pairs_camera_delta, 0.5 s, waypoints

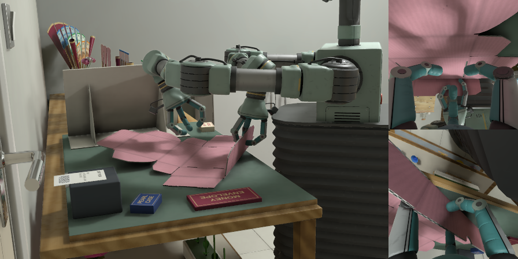R 164 52 1510, -14 98 15, 13 16 -98, 32, tips 0 -45 149, 0 -5 130, -21 3 128. L -6 4 1568, 47 88 5, -13 1 99, 45, tips 0 31 132, 26 -15 132, -26 -15 132. Base. Camera 439, -4 -97 -23

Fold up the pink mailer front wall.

R: position x=-6 y=-4 z=+8 rotation rx=-0.2 ry=-3.3 rz=-1.0 grip=+1 thumb thumb_x=+0 thumb_y=+1 thumb_z=+0 index index_x=-17 index_y=-5 index_z=-15 middle middle_x=+14 middle_y=+1 middle_z=-7 | L: position x=-11 y=+2 z=-17 rotation rx=-1.4 ry=-4.7 rz=+0.7 thumb thumb_x=+0 thumb_y=+0 thumb_z=+0 index index_x=+0 index_y=+0 index_z=+0 middle middle_x=+0 middle_y=+0 middle_z=+0
